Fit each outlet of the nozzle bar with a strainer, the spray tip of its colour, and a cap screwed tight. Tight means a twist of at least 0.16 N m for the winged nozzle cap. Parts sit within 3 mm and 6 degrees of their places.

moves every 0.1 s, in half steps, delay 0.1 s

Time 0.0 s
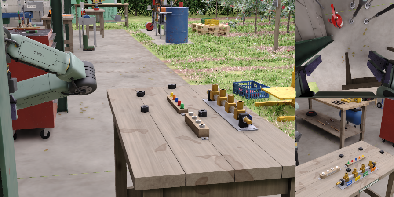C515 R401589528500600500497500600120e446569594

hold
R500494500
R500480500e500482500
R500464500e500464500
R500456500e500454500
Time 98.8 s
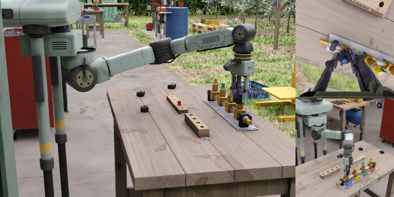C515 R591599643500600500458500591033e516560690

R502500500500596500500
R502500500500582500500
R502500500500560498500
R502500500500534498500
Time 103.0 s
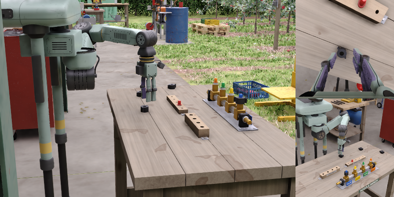C515 R499609689501600500557500418048e426548742

Re500506502
R500500500
hold
hold
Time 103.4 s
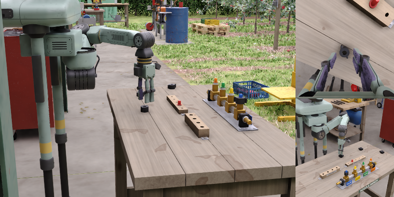C515 R498610690501600500563500423048e424550742

R498512500498492502500
R496524501498484502500
R498540500500486500500
R498550500500492500500
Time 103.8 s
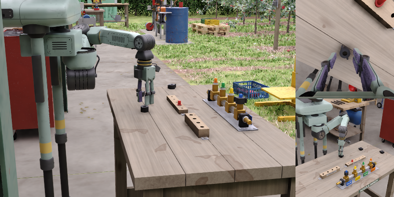C515 R497614690500600500569500427048e424550742

R498538500500496500500
R500518500
R500504500
hold
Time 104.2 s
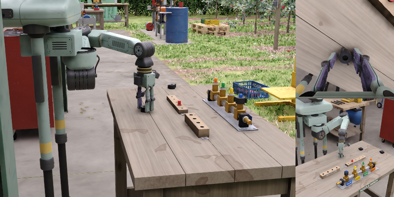C515 R497620690500600500570500429048e424552743

R500500500500500500476
hold
hold
hold
hold
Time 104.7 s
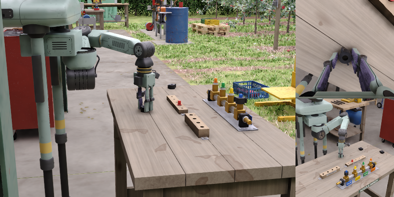C515 R497621690500600500570500429035e424552743

hold
hold
hold
R502484500500496500500
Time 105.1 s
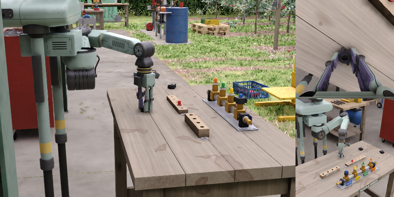C515 R497621690500600500570500429033e424552743

R510464497500492500500
R533450491500478500500e536486499
R560444485500464500500e571490500
R582446480500454500500e597494498
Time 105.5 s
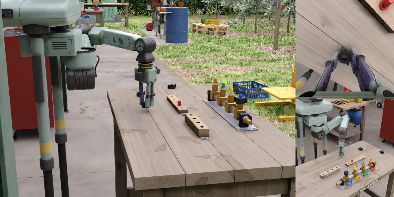C515 R500614689500600500576500435033e427550743

R593450476500450500500e606488490
R601452473500448500500e611490484
R601458475500448500500e606492476
R605460474502448498500e600486467
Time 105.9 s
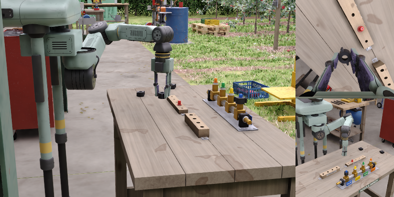C515 R519603685499600500594501465033e449547741

R603462475502448498500e598494465
R605462472502448498500e595492458
R607466472500448498500e587482449
R607468474502448498500e580472440
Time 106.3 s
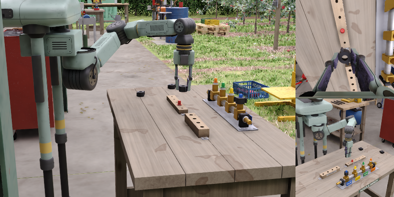C515 R541595679499600500600501502033e470546733

R605470474502448498500
R607474474500448498500
R607476474500448498500
R608482476502450498500
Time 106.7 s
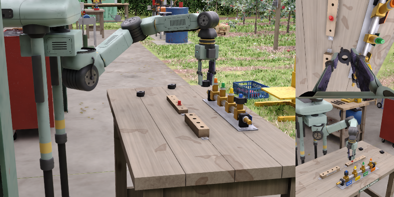C515 R563588673498600499592502539033e488541719

R602490477501452496500
R580504482501460496500
R549514491502474498500
R524512498502486498500
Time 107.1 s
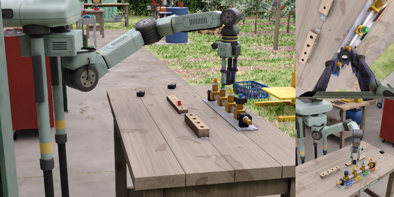C515 R583586668499600499573501568033e502542703

hold
hold
hold
R500518500
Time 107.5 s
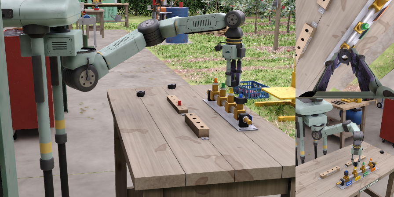C515 R586588668500600500569500572033e504542701

R500534500500498500500
R500538500
R500530500500498500500
R500526500
